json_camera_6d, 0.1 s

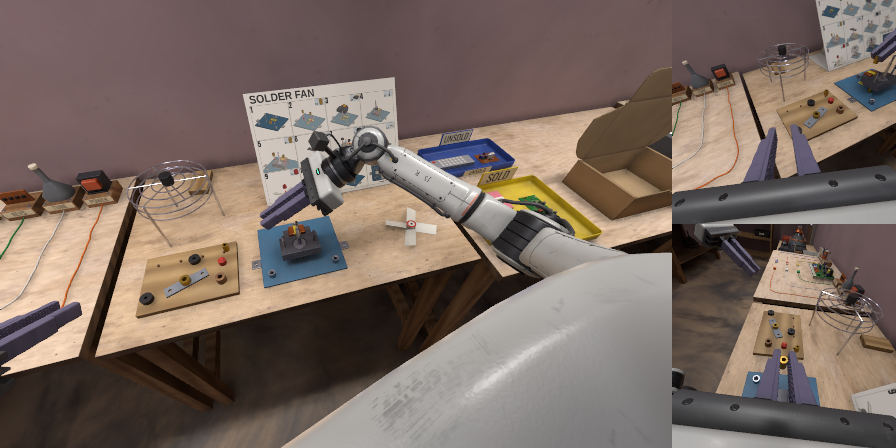R -144 -10 581, -81 51 29, -23 -73 65, 12. L -439 140 439, 4 -22 97, 100 3 -3, 24. Base. Head -30 48. Camera 566, 0 -67 -74
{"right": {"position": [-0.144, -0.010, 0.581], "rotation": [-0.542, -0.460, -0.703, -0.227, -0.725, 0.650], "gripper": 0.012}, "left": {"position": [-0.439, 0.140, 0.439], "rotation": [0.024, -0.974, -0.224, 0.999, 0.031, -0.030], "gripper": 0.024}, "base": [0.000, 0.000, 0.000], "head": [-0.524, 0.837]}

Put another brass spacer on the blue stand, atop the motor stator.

{"right": {"position": [-0.121, -0.004, 0.585], "rotation": [-0.537, -0.459, -0.707, -0.236, -0.723, 0.649], "gripper": 0.009}, "left": {"position": [-0.439, 0.140, 0.439], "rotation": [0.024, -0.975, -0.223, 0.999, 0.031, -0.029], "gripper": 0.024}, "base": [0.000, 0.000, 0.000], "head": [-0.524, 0.837]}
